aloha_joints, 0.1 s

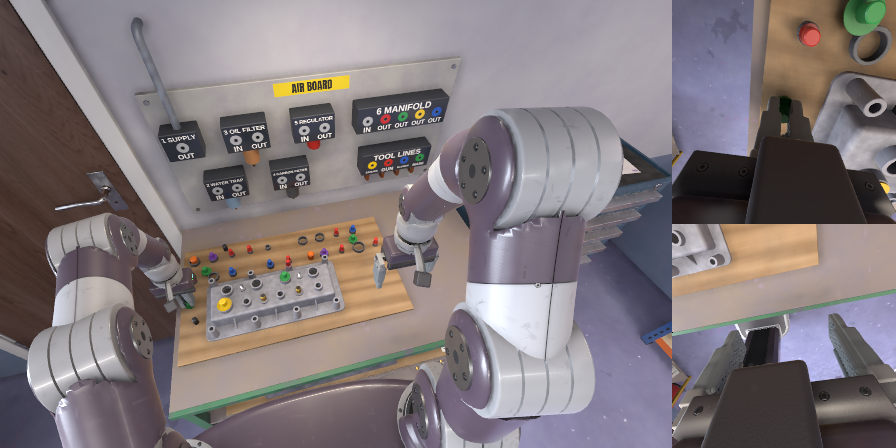R joints 10 5 20 124 0 31 -10, 338 -238 251, 0 0 -100, 0 -100 0, 94. L joints 13 61 17 74 0 29 -13, 511 292 36, -1 0 -100, 1 -100 0, 12. Torso joints 779. Base. Camera 18 -17 851, 63 -15 -76, -23 -97 0
[0.226, 1.058, 0.292, 1.285, 0.006, 0.511, -0.223, 0.12, 0.176, 0.083, 0.354, 2.164, 0.001, 0.541, -0.176, 1.00, 0.779, 0.000, 0.000, 0.000]

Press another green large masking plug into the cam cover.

[0.225, 1.051, 0.293, 1.291, 0.006, 0.510, -0.222, 0.00, 0.176, 0.083, 0.354, 2.164, 0.001, 0.541, -0.177, 1.00, 0.779, 0.000, 0.000, 0.000]
